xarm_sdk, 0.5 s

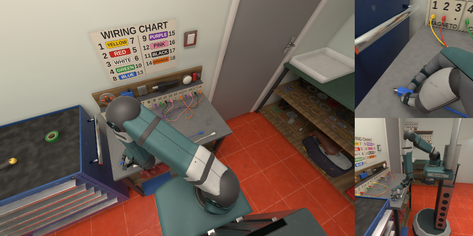R 384 354 15, -5 61 -79, 100 7 -1, 0, tips 16 37 124, 16 58 125, 7 43 71. Base. Camera 10 150 828, 57 -19 -80, -32 -95 0
arm.set_servo_cartesian([384.3, 353.5, 15.2, -179.6, -37.6, 93.7])
arm.set_gripper_position(0)
arm.move_thumb(16.2, 36.6, 124.0)
arm.move_index(15.8, 57.9, 125.2)
arm.move_middle(6.6, 43.2, 71.5)
base.move(0.0, 0.0, 0.0)

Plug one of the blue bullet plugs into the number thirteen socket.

arm.set_servo_cartesian([413.5, 304.4, 88.4, -169.2, -39.4, 74.0])
arm.set_gripper_position(3)
arm.move_thumb(16.1, 43.5, 122.0)
arm.move_index(17.4, 49.3, 122.2)
arm.move_middle(6.6, 43.3, 66.6)
